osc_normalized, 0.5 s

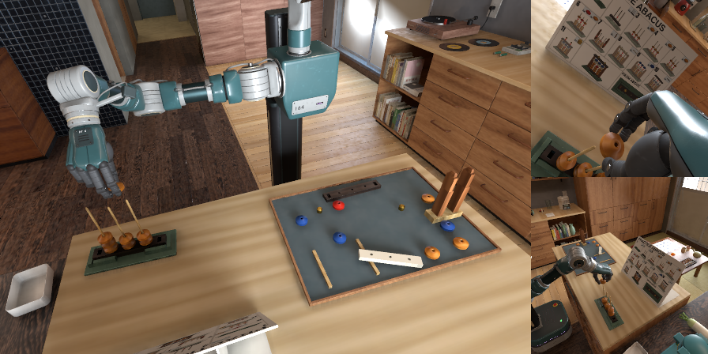R 398 -593 1029, 2 1 -100, 100 -2 2, 27, tips 15 25 125, 24 68 125, 7 66 126, -10 41 63, -21 39 57. Base. Camera 980 -398 1444, -74 20 -64, 30 95 -6

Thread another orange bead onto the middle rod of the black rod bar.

[-0.009, -0.149, -0.086, 0.016, 0.002, -0.059, 0.51, 0.000, 0.000, 0.000, 0.000, 0.000, 0.000, 0.000, 0.000, 0.000, 0.000, 0.000, 0.000, 0.000, 0.000, 0.000, 0.000, 0.000, 0.000]
